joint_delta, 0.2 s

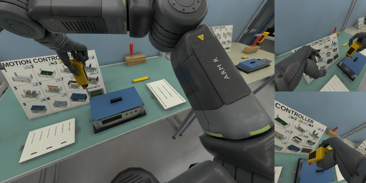R joints 126 0 -99 75 86 -94 95, 516 57 276, 1 -1 -100, 92 -39 1, 36, tips 6 20 124, 24 68 124, 7 73 125, -11 44 56, -22 42 51. L joints 110 58 -86 65 131 -76 4, 546 315 305, -22 -61 -77, -94 33 0, 30, tips 15 -15 124, 15 -78 126, 6 -44 74, -10 -40 66, -22 -38 59. Torso joints 269. Base. Camera 99 -28 502, 65 -29 -70, -38 -92 3

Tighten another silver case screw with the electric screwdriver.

R499495496497502492507485t519524494i498496499m498487496r500500500l501500500 L500499500499500500500499t500501500i500500500m500500499r500500500l501500500 B500500500
